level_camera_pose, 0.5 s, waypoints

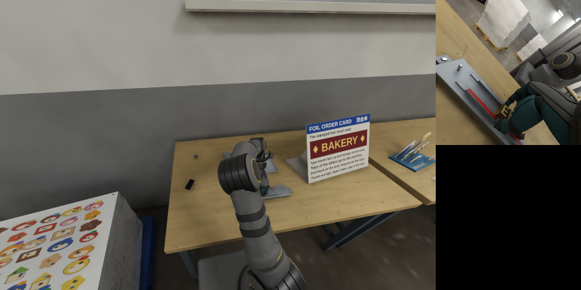R 199 588 391, -2 100 1, 16 1 -99, 18, tips 13 18 104, 13 61 105, 5 36 59. Base. Camera 626, 0 63 78, 100 0 0
R550647348498600501516501401018t500500500i500500500m500500500 B500500500

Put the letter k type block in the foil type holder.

R550640363498600500561501421018i500501500m500500503
